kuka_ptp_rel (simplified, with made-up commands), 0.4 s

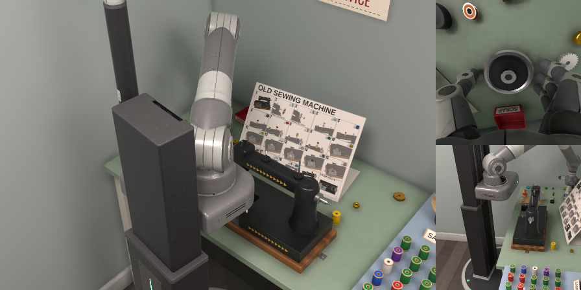R joints -42 61 10 81 -26 46 -33, 479 473 28, -1 0 -100, 20 98 0, 122, tips 0 -74 176, 30 71 178, 0 72 178, -30 72 178. Torso joints 788. Base. Camera -625 -882 1321, 50 61 -62, 76 -65 -2

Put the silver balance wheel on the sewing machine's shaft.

PTP_REL {A1 -0.08, A2 0.38, A3 -0.05, A4 -0.15, A5 0.00, A6 -0.26, A7 0.17}
GRIP(115.2)
SET_thumb({thumb_x 0.0, thumb_y 4.6, thumb_z 0.8})
SET_index({index_x 0.0, index_y -5.4, index_z 0.2})
SET_middle({middle_x 0.0, middle_y -4.6, middle_z 0.2})
SET_ring({ring_x 0.0, ring_y -4.6, ring_z 0.2})
